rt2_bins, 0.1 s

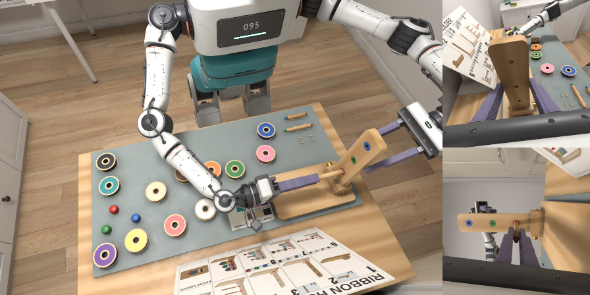R 578 64 112, 1 100 2, -14 2 -99, 13. L 578 176 196, 0 -82 -58, -100 0 0, 60. Base. Camera 779 -252 799, -47 12 -88, 25 97 -1

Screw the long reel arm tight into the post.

0 129 128 128 128 163 128 199 128 128 128 128 128 128 156 128 128 128
